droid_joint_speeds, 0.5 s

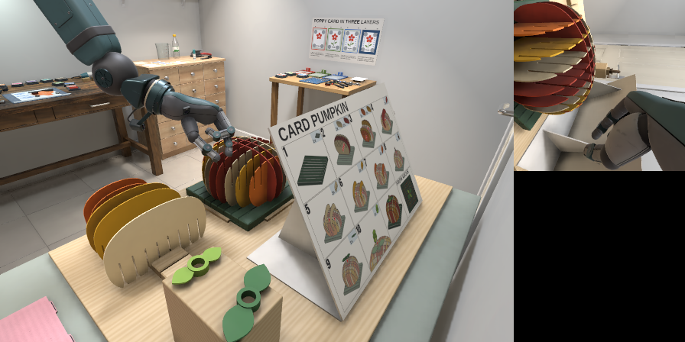R joints 93 81 70 -35 -58, 0 -743 1020, -54 -55 -64, 64 -76 12, 3, tips 16 34 124, 16 60 125, 7 43 74. Torso joints 941. Base. Camera -484 -857 1246, 88 9 -47, 10 -99 1

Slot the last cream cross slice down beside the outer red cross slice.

[0.01, 0.00, 0.00, 0.00, 0.00, 0.97, 0.000, 0.000, 0.000, 0.000, 0.000, 0.000, 0.000, 0.000, 0.000, 0.000, 0.221, -0.019, -0.361]
